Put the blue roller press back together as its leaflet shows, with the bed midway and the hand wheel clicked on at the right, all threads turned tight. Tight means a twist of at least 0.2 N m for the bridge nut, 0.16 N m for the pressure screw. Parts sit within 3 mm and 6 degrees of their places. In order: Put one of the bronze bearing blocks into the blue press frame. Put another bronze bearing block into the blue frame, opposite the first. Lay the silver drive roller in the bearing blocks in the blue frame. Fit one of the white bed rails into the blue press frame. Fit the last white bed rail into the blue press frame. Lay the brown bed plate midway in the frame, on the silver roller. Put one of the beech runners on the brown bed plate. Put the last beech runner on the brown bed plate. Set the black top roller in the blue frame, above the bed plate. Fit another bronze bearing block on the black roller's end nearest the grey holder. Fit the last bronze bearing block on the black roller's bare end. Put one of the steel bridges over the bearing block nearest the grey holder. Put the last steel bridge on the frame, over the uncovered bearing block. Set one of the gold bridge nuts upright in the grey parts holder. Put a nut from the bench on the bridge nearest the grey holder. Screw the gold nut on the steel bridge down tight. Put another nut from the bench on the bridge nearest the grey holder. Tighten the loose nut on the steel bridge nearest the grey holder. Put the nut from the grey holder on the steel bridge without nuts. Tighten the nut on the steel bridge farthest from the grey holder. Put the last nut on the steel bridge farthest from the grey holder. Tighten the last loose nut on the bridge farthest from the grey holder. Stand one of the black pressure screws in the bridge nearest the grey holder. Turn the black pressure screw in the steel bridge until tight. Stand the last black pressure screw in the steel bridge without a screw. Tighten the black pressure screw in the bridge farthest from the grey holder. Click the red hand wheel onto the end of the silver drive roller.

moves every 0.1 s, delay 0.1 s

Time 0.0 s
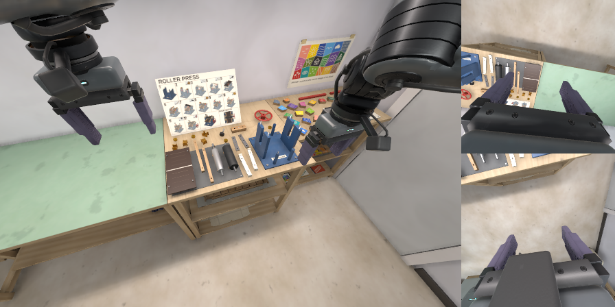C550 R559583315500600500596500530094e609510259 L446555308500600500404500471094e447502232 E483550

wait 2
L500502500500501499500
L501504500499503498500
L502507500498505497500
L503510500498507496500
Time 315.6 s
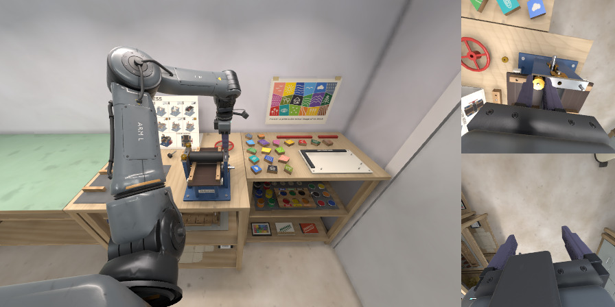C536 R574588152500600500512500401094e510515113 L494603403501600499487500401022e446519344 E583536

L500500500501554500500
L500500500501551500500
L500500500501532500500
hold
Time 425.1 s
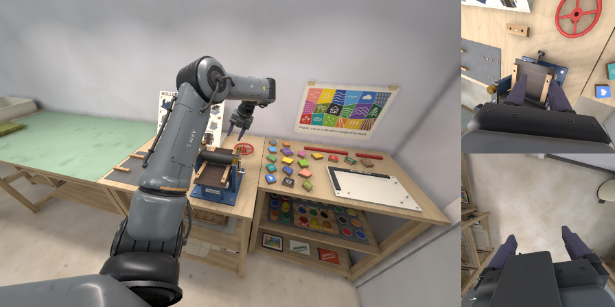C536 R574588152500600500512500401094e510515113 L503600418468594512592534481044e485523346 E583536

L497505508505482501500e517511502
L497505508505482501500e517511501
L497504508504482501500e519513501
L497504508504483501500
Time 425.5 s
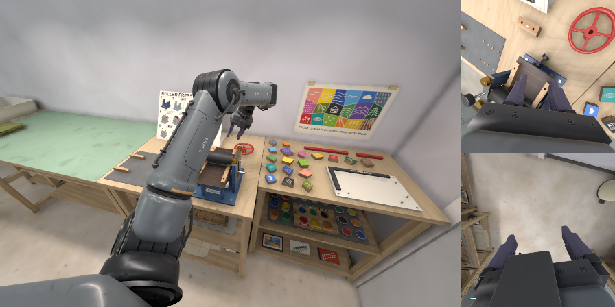C536 R574588152500600500512500401094e510515113 L502602421463592509593536510044e493528347 E583536

L496505508504483502500
L497505507504483502500
L498503504502489501500
hold
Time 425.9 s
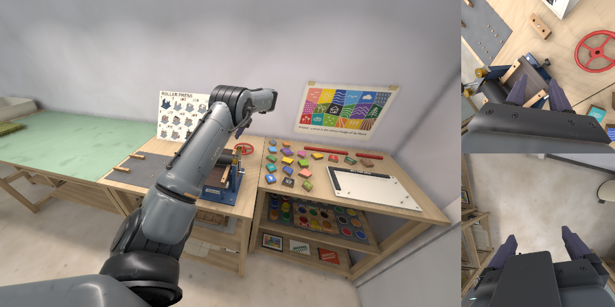C536 R574588152500600500512500401094e510515113 L501604425459591504585537536044e501537349 E583536

hold
hold
L499502503502493500500e504505501
L498505506504485501500e509514502
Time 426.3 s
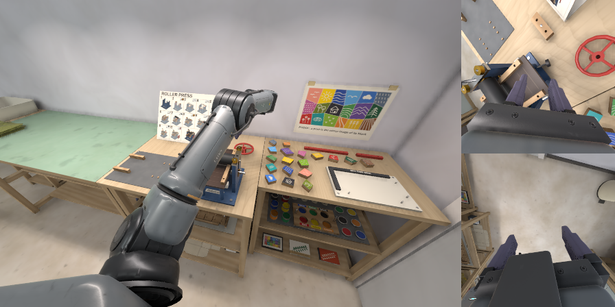C536 R574588152500600500512500401094e510515113 L500604425459591502584537539044e502539349 E583536

L497506507504482502500e511521504
L497506507504482501500e509525507
L497506507504482501500e504524508
L497506507504482501500e501519507
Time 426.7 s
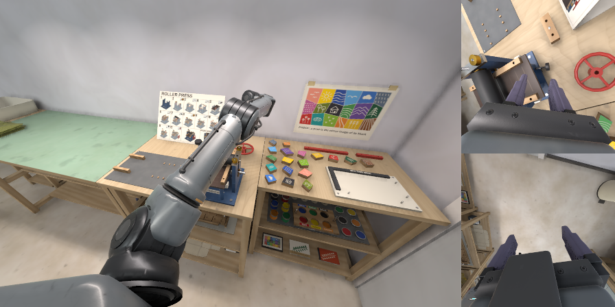C536 R574588152500600500512500401094e510515113 L499607428457590497571536561044e506548351 E583536

L497507506504482501500e498513506
L497507505504482501500e496511506
L497507505504482501500e495509506
L498508505504482501500e495508506
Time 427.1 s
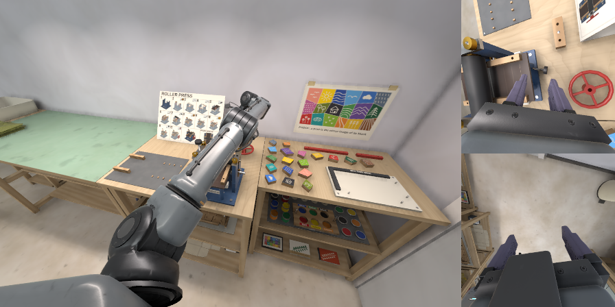C536 R574588152500600500512500401094e510515113 L498610431457590490550533580044e505555354 E583536

L498508505505482501500e492510507
L497509505505482501500e492509507
L498509504504482501500e490508507
L498509503504481501500e492507506
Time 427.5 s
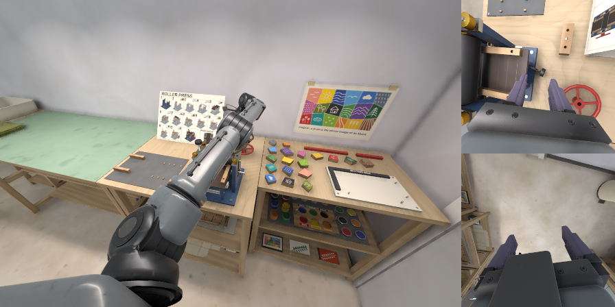C536 R574589152500600500512500401094e510515113 L497613433459590485525528593044e502559357 E583536

L498509503504481501500e491507506
L498509503504482501500e491507506
L498509502504482501500e492506505
L498510501504482501504e492503504
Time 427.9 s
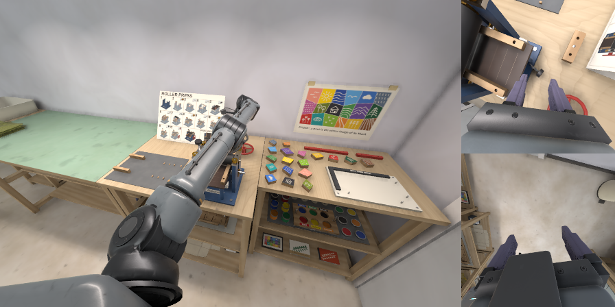C536 R574588152500600500512500401094e510515113 L496617434462590478497522597044e498563360 E583536

L498510501504482501500e492504504
L499509501504482501500e492504504
L499510501504482501500e491502504
L498511500504482502500e492499503
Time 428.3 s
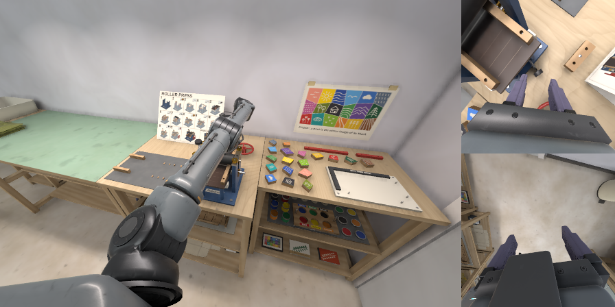C536 R574588152500600500512500401094e510515113 L495622434467591474470516594044e494565362 E583536

L498510500505481501500e493499503
L499510500505481501500e494498502
L499510499504482501500e493495502
L499511499504482501500e493494501
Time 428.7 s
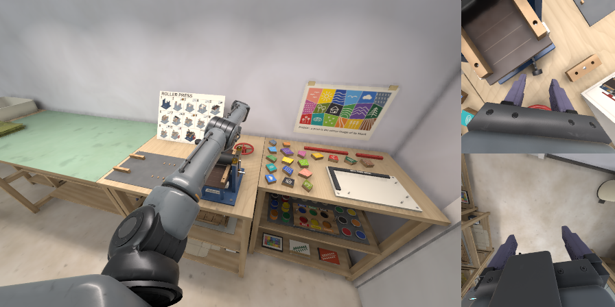C536 R574588152500600500512500401094e510515113 L495626434472592471444509582048e491564363 E583536

L498512498504482501500e494495501
L498513498504483501500e495496501
L498515497504484501500e496496501
L498517496503485501500e496498501
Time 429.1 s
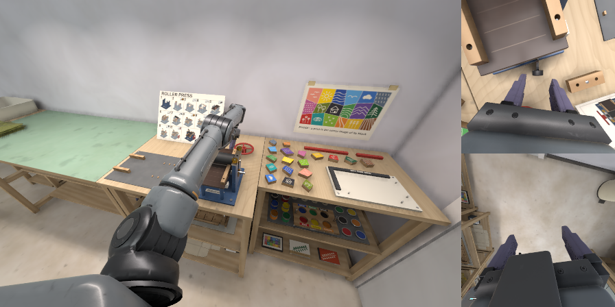C536 R574588152500600500512500401094e510515113 L494631433479593470424503565048e489562363 E583536

L498518495502490501500
L497516495501495501500
L498509497
hold
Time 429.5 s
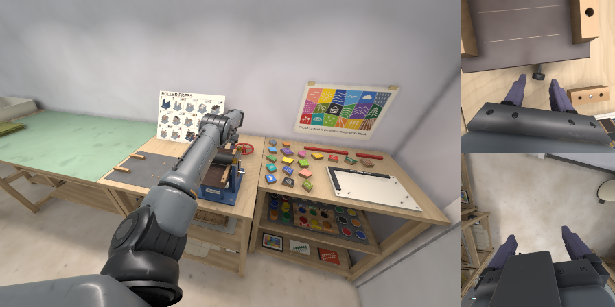C536 R574588152500600500512500401094e510515113 L493639431482594470414500552048e488561364 E583536

L500500500
hold
hold
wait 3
L499506498
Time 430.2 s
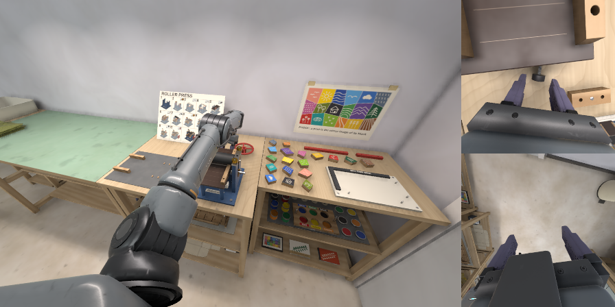C536 R574588152500600500512500401094e510515113 L493640431482594470414500552048e488561364 E583536

L497513497500501500500
L496516496
L497515495500501499500
L498514496501502499500
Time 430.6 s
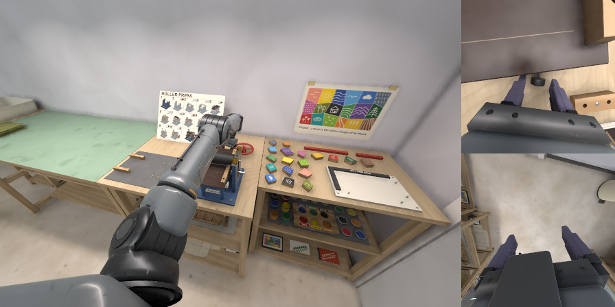C536 R574588152500600500512500401094e510515113 L491645430482594470415500552048e487562364 E583536

L497513497
L498508498
L499503499
hold
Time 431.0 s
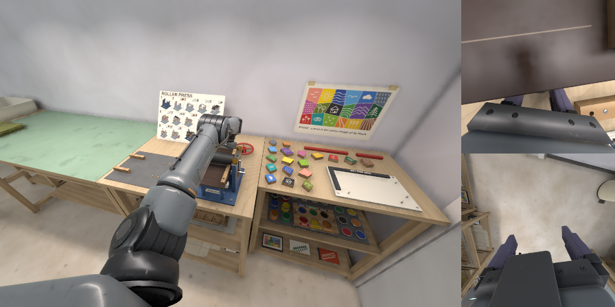C536 R574588152500600500512500401094e510515113 L491650428482594471416500554048e486561364 E583536

L500500500500500500460
L500500500500500500460
L500500500500500500460
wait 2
L500500500500500500462
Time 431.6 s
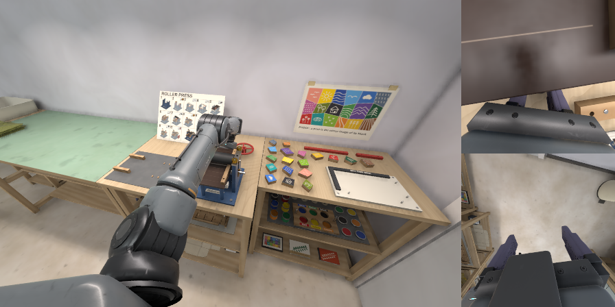C536 R574588152500600500512500401094e510515113 L491650428482594471416500554032e486561364 E583536

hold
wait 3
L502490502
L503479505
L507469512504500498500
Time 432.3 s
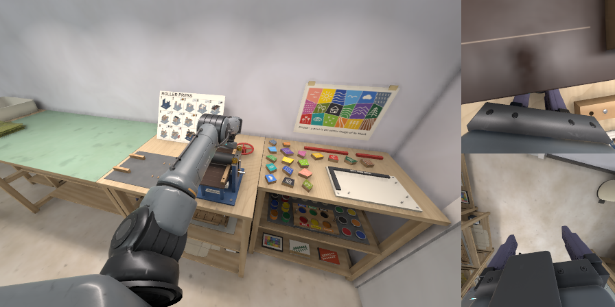C536 R574588152500600500512500401094e510515113 L491648429482594471416500554030e486561364 E583536

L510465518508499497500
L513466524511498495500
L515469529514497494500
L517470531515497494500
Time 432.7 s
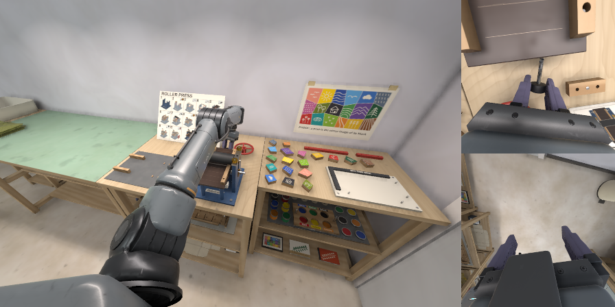C536 R574588152500600500512500401094e510515113 L495634436487597482415499552031e486555363 E583536

L519470531515498494500
L518468527516498493500
L517465521516498493500
L515461510516497493500
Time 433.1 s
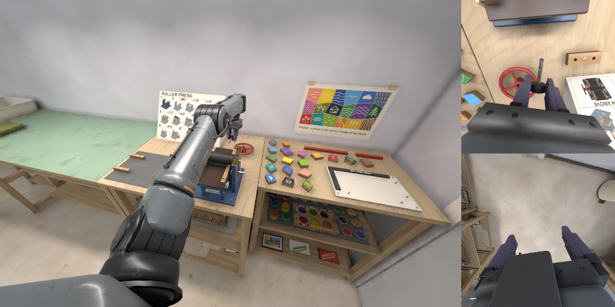C536 R574588152500600500512500401094e510515113 L504618450499600508412495548030e484548361 E583536

L512460500515497494500e476451483
L507463490514498495500e467450480
L503469483512498495500e462457479
L500473479511498495500e458465479
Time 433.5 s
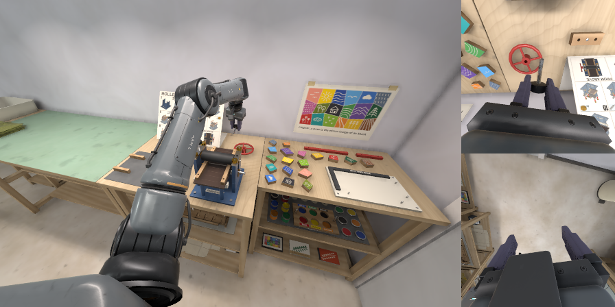C536 R574588152500600500512500401094e510515112 L508604450506596528410493544030e475532355 E583536

L498475475511498495500e455473480
L497479476508499496500e459484485
L497486481504500498500e471495493
L499492488e484500498
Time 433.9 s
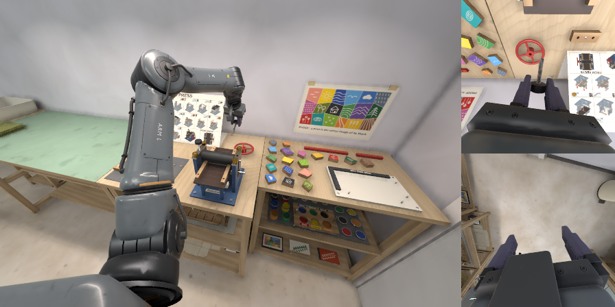C536 R574588152500600500512500401094e510515113 L507592440512590543409493540030e456520347 E583536

L500497495
hold
hold
B499497500
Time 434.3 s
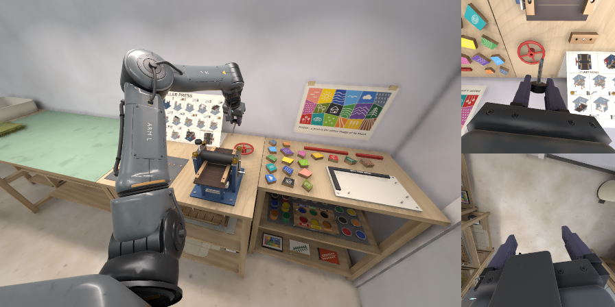C536 R574588152500600500512500401094e510515113 L507590437512589544409493540030e452520346 E583536

B495488500
B490476500
B486464500
B482454500
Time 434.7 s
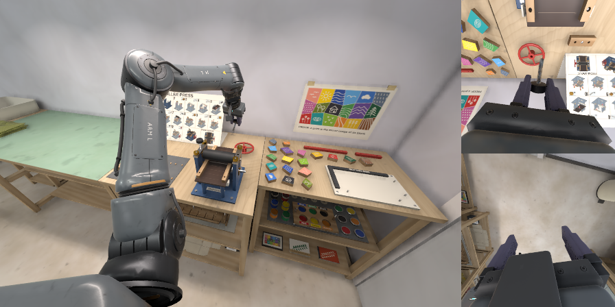C536 R574588152500600500512500401094e510515113 L507590437512589544409493540030e452520346 E583536

B479447500
B478444500
B478444500
B479448500
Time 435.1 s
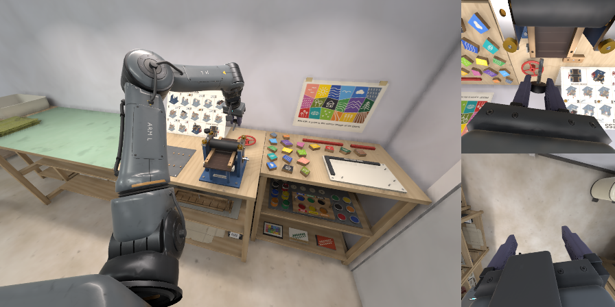C536 R574588152500600500512500401094e510515113 L507590437512589544409493540030e452520346 E583536

B481454500
B485462500
B489472500
B494485500
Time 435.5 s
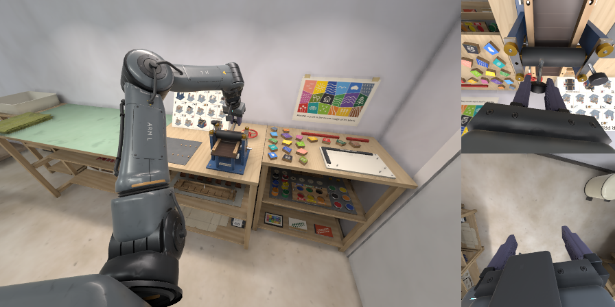C537 R574588152500600500512500401094e510515113 L507591437512589544409493540030e452520347 E583536

hold
hold
hold
hold
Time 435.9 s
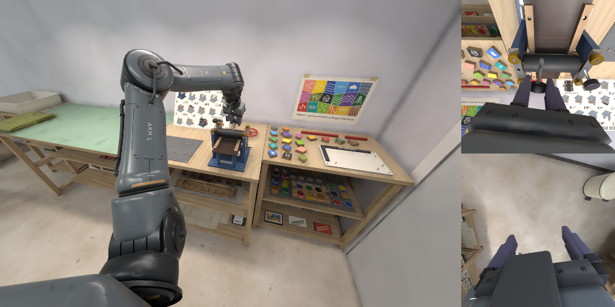C536 R574588152500600500512500401094e510515112 L507590437513589544409493540030e452520346 E583536

hold
hold
L504499501503499499500
L508497502507499497500e490505502
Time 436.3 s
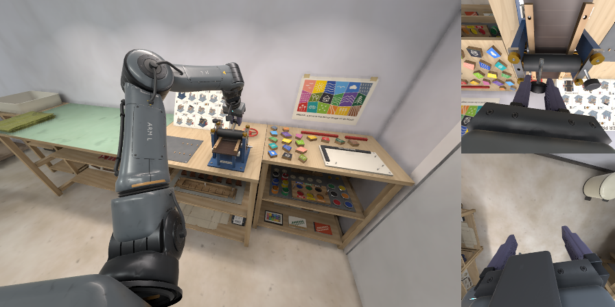C536 R574588152500600500512500401094e510515113 L507590437513589544409493540030e452520346 E583536

L510496503510499495500e483508504
L510496504513498494500e481507502
L511495504515498494500e483505500
L511495504516498494500e483509502
